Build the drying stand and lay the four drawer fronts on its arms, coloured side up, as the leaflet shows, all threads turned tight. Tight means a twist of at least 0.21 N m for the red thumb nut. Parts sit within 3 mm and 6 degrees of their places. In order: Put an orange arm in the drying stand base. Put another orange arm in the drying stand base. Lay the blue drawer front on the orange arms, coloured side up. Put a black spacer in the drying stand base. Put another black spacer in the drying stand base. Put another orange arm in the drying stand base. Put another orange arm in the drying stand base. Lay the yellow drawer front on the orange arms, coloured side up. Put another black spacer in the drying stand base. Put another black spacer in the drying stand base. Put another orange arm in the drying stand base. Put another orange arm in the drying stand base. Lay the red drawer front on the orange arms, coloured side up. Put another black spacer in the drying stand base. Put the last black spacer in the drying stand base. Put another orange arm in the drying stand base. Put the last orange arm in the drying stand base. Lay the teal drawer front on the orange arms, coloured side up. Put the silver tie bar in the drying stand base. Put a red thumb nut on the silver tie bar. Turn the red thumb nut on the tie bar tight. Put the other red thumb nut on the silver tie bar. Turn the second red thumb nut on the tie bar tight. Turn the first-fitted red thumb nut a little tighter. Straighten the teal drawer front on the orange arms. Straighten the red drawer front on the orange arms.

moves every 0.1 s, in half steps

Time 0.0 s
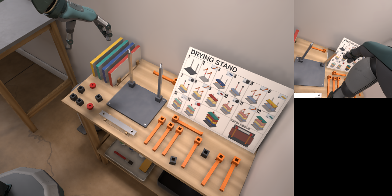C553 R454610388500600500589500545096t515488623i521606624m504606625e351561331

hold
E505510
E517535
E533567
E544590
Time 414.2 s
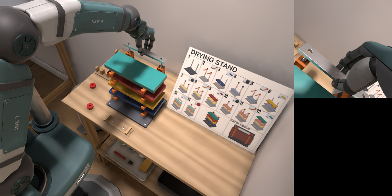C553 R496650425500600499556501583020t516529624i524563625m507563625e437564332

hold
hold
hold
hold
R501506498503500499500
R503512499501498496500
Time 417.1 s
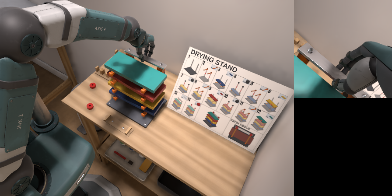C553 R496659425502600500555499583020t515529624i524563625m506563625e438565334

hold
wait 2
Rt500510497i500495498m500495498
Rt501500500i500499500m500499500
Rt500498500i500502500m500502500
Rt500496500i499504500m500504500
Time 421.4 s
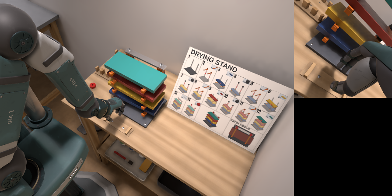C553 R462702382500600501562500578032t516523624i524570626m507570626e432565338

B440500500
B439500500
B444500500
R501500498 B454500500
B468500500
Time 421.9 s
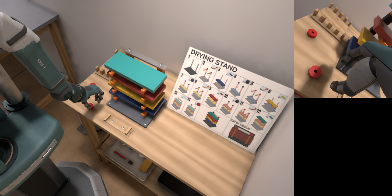C553 R437702399500600500562500578032t516523624i524570626m507570626e408565354

B483500500
hold
hold
hold
hold
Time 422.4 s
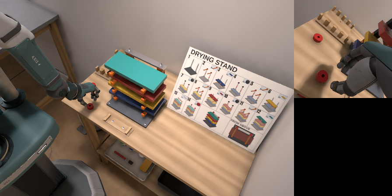C553 R434702401500600501562500578032t516523624i524570626m507570626e404565356

hold
hold
Rt500492500i500508500m500508500
R500500500498498499500
hold
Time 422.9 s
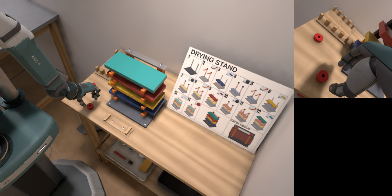C553 R434702401500600500561500579045t515517624i524577626m507577626e404565356

hold
hold
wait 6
R491520508500496500500
R484540516500494500500
R484548518500494500500
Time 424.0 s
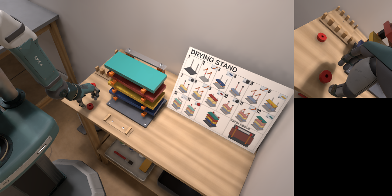C553 R433706402500600500560500580047t515516624i524578626m507578626e406568360

R489544513502496501500
R492536506
R495530503501498498500
R497522501
R500518500500500500500
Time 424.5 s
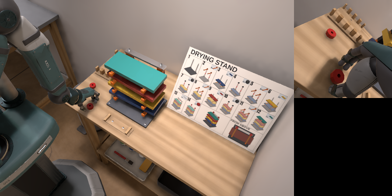C553 R431715404500600500558500582048t515516624i524578626m507578626e411575369

hold
R500504500
hold
hold
Rt500506500i500493499m500493499
Rt500512500i500487499m500487499
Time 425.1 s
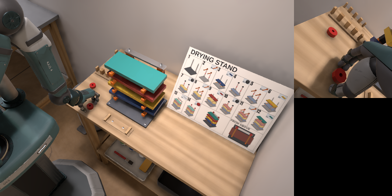C553 R431717404500600500558500582045t516517624i524576625m507577625e411577370

Rt500512500i500488500m500488500
Rt500511500i500489500m500489500
Rt500499500i500496500m500501500
Rt500510497i499497499m500496498
Rt502523492i498492497m499490495
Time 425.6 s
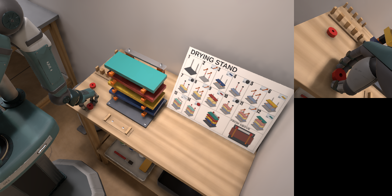C553 R431717404500600500558500582026t515525625i524565626m507566625e411577370

Rt503528490i498489496m499487495
R500498500t502520494i498490497m499489496
R500490500
R500480500
R500472500
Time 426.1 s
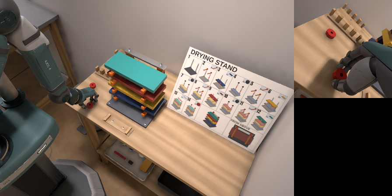C553 R431714404500600500558500582023t515528624i523565625m506566625e410575368

R502464501
R503454499
R506442496500502500500
R520428490500506500500
R535414484500510500500
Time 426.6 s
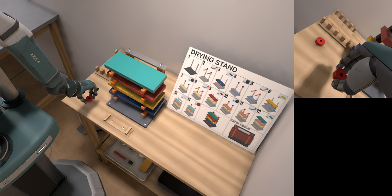C553 R434699403500600500560499580023t515528624i523565625m506566625e403565357

R540404475500514500500
R539400469500514500500t502521493
R534400458500514500500t502524492i499488496m500487495
R532400453498516499500t502527490i499487495m500486494
R530400453499516502500t503528489i498486495m500485493
